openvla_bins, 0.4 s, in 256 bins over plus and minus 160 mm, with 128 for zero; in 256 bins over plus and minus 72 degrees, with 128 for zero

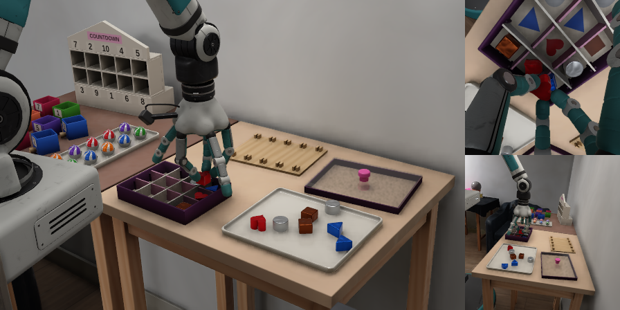R -55 30 1245, 4 91 41, 73 -31 61, 21, tips 0 -18 147, 102 -33 138, 11 15 147, -11 15 146, -102 -33 138. Camera 613, -4 -91 -42

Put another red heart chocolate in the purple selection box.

98 129 136 131 184 153 9 128 128 128 128 128 128 128 128 128 128 128 128 128 128 128
